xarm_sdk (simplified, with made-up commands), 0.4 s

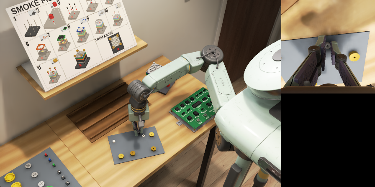R 568 179 26, 0 0 -100, -50 -86 0, 9. Base. Camera -129 732 1164, 54 -44 -71, -62 -78 1
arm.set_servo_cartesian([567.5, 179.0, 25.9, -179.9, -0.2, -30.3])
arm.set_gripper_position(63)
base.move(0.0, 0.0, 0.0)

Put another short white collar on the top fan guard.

arm.set_servo_cartesian([567.3, 158.2, 79.7, -179.9, -0.3, -30.4])
arm.set_gripper_position(44)
